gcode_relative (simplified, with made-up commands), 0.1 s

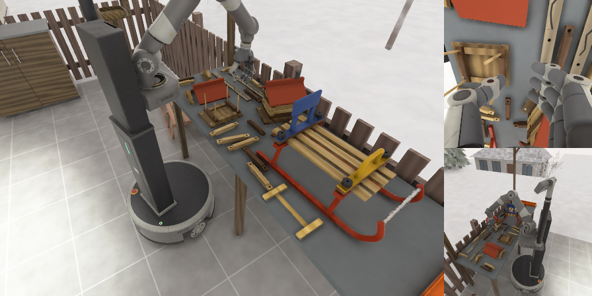R 557 -111 181, -14 4 -99, 97 -22 -14, 42, tips 0 -34 176, 30 32 178, 0 31 178, -30 32 178. Base. Camera -408 -986 867, 49 53 -69, 72 -69 -2

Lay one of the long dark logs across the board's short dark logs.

G91 G1 X20.2 Y-1.6 Z-11.6 A0.0 B0.0 C0.0 S41.2
